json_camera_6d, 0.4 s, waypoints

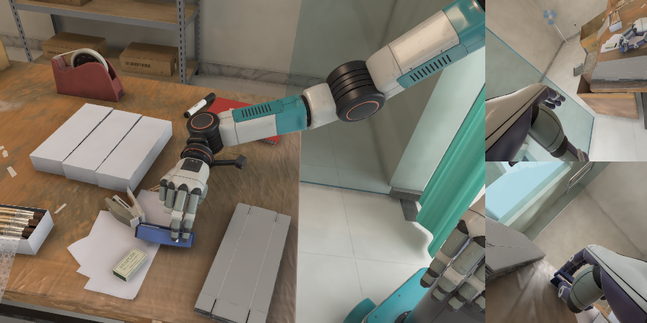R -105 124 630, -21 98 -7, -3 -7 -100, 21, tips 15 39 117, 25 73 123, 7 76 124, -8 29 64, -17 31 56. L 267 125 441, -8 77 64, 80 -33 50, 93, tips 15 10 122, 21 -103 119, 4 -105 123, -13 -106 119, -28 -101 98. Camera 525, 8 -77 -64
{"right": {"position": [-0.105, 0.124, 0.630], "rotation": [0.978, 0.204, -0.043, -0.028, -0.073, -0.997], "gripper": 0.021, "thumb": [0.015, 0.039, 0.117], "index": [0.025, 0.073, 0.123], "middle": [0.007, 0.076, 0.124], "ring": [-0.008, 0.029, 0.064], "little": [-0.017, 0.031, 0.056]}, "left": {"position": [0.267, 0.125, 0.441], "rotation": [-0.596, -0.551, 0.585, 0.799, -0.333, 0.500], "gripper": 0.093, "thumb": [0.015, 0.010, 0.122], "index": [0.021, -0.103, 0.119], "middle": [0.004, -0.105, 0.123], "ring": [-0.013, -0.106, 0.119], "little": [-0.028, -0.101, 0.098]}}

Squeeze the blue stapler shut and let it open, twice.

{"right": {"position": [-0.104, 0.138, 0.646], "rotation": [0.980, 0.190, -0.052, -0.044, -0.043, -0.998], "gripper": 0.006, "thumb": [0.018, 0.056, 0.108], "index": [0.021, 0.049, 0.117], "middle": [0.006, 0.051, 0.115], "ring": [-0.008, 0.029, 0.063], "little": [-0.016, 0.030, 0.058]}, "left": {"position": [0.265, 0.125, 0.441], "rotation": [-0.596, -0.549, 0.586, 0.799, -0.335, 0.499], "gripper": 0.093, "thumb": [0.015, 0.010, 0.122], "index": [0.021, -0.103, 0.119], "middle": [0.004, -0.105, 0.123], "ring": [-0.013, -0.106, 0.119], "little": [-0.028, -0.101, 0.098]}}
